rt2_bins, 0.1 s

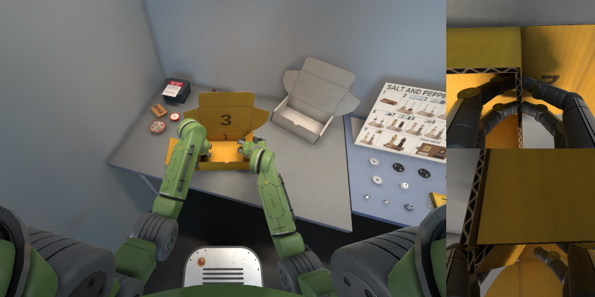R 566 -119 57, 74 2 -67, -2 100 1, 35, tips 19 -26 147, 18 25 147, -18 26 147, -18 -26 147. L 542 100 19, 30 0 -96, 3 100 1, 0, tips 18 6 142, 18 -8 141, -18 -7 140, -18 7 140. Base. Head 0 57. Camera 97 -1 736, 55 0 -84, 0 -100 0

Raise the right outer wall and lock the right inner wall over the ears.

0 128 128 128 128 126 128 196 128 129 128 128 129 128 128 127 128 128 129 128 128 128 128 128 128 128 255 128 128 128 128 128 128 128 128 128 128 128 128 128 128 128 128 128
